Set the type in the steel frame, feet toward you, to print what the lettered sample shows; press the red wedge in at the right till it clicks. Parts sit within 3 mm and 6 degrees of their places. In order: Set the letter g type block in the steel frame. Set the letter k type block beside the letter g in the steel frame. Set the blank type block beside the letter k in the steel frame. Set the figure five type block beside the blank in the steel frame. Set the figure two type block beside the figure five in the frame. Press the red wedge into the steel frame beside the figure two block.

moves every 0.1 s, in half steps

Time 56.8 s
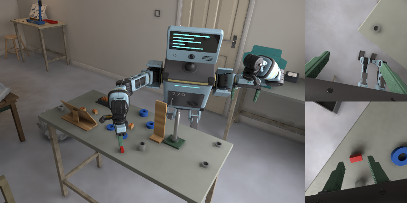C529 R466698487501600500467500595050e463655563 L630644525500600500401500514110e686626564

hold
hold
R504514500500498500500
R509528500500496500500
R511538500502496501500
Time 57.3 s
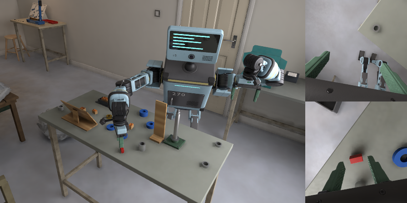C529 R467701486501600500466501594050e462657563 L630644525500600500401500514110e686626564

R508540501501496503500
R506536501
R504528502
R502520501
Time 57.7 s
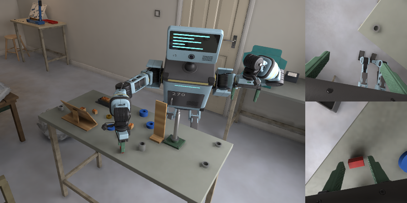C529 R469709487499600500465500593050e462660563 L630644525500600500401500514110e686626564

R500512500
R500508500
hold
hold
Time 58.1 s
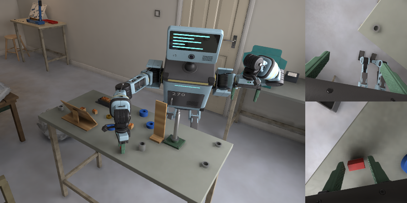C529 R469710487500600500465500594050e462661563 L630644525500600500401500514110e686626564

R500500500500500500472
hold
hold
hold
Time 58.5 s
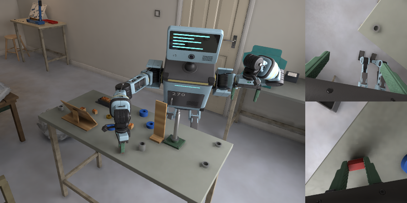C529 R469710487500600500465500594032e462661563 L630644525500600500401500514110e686626564

hold
hold
R500480500
R500458500
R498436504500504500500
